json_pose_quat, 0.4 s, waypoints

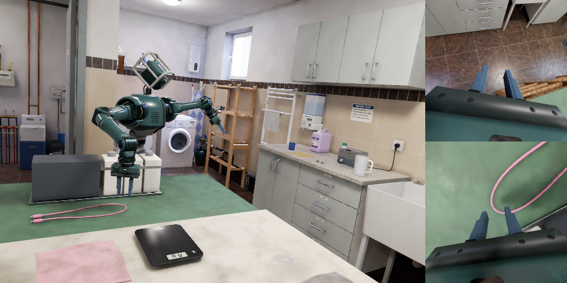R 380 -675 937, -2 -1 -100, -90 -43 2, 34. L 490 234 1124, 58 26 -77, 41 -91 1, 34. Base. Camera 1104 -1663 1405, -33 93 -18, 93 36 10
{"right": {"position": [0.380, -0.675, 0.937], "rotation": [0.008, 0.844, -0.536, -0.005], "gripper": 0.034}, "left": {"position": [0.490, 0.234, 1.124], "rotation": [0.068, -0.920, -0.198, -0.331], "gripper": 0.034}, "base": [0.000, 0.000, 0.000]}

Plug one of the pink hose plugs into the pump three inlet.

{"right": {"position": [0.390, -0.670, 0.871], "rotation": [0.008, 0.829, -0.560, -0.005]}}
